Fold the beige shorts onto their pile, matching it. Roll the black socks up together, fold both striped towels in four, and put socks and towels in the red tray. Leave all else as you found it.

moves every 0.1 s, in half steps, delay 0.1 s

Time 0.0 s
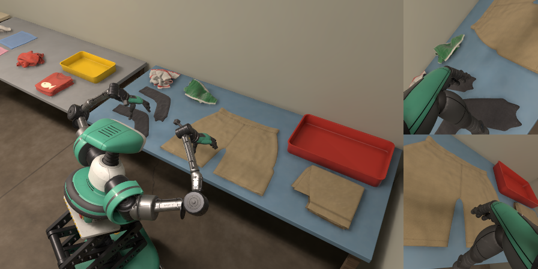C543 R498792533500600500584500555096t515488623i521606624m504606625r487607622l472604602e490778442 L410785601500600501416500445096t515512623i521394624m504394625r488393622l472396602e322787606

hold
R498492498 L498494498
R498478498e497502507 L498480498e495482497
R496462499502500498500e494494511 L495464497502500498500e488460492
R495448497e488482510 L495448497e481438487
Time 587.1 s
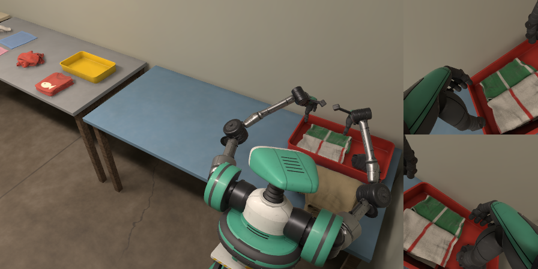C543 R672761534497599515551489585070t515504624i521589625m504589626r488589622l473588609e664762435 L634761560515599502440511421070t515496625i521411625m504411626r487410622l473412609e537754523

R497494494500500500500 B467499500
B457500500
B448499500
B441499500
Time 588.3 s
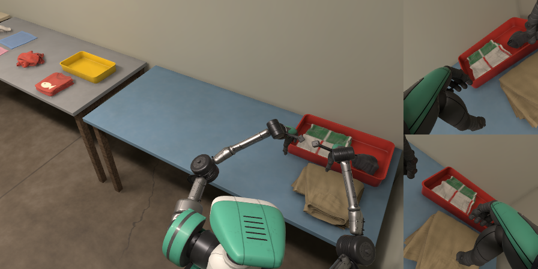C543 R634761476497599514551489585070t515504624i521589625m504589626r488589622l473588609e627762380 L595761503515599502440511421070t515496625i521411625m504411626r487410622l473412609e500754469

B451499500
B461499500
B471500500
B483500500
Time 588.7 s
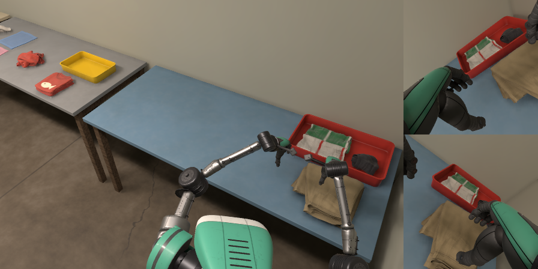C543 R623760461497599515551489585070t515504624i521589625m504589626r488589622l473588609e615762363 L584760487515599502440511421070t515496625i521411625m504411626r487410622l473412609e489754452

hold
hold
hold
hold
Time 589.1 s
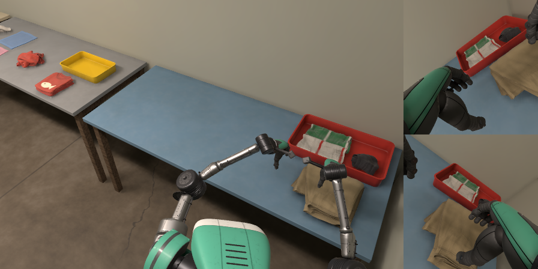C543 R622761459497599514551489585070t515504624i521589625m504589626r488589622l473588609e613762360 L583761485515599502440511421070t515496625i521411625m504411626r487410622l473412609e487754448

hold
hold
hold
hold
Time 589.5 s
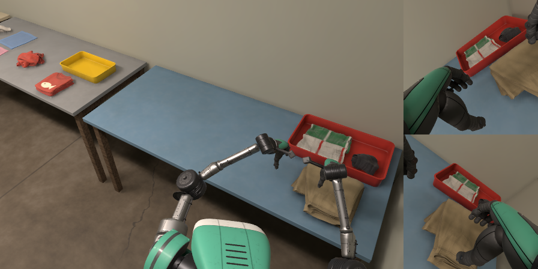C543 R621761459497599515551489585070t515504624i521589625m504589626r488589622l473588609e613762360 L583761485515599502440511421070t515496625i521411625m504411626r487410622l473412609e487754448

hold
hold
hold
hold
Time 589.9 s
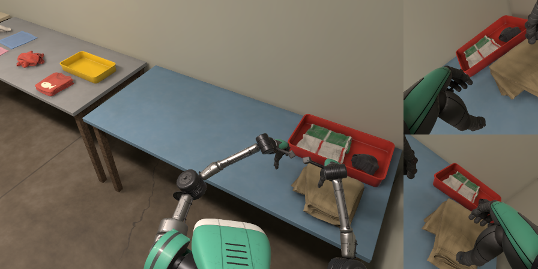C543 R622761459497599514551489585070t515504624i521589625m504589626r488589622l473588609e613762360 L583761485515599502440511421070t515496625i521411625m504411626r487410622l473412609e487754448

hold
hold
hold
hold
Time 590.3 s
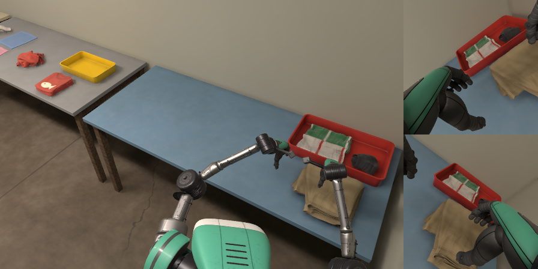C543 R622761459497599514551489585070t515504624i521589625m504589626r488589622l473588609e613762360 L583761485515599502440511421070t515496625i521411625m504411626r487410622l473412609e487754448

hold
hold
hold
hold
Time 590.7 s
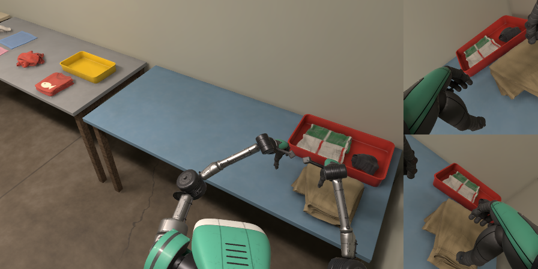C543 R622761459497599514551489585070t515504624i521589625m504589626r488589622l473588609e613762360 L583761485515599502440511421070t515496625i521411625m504411626r487410622l473412609e487754448

done
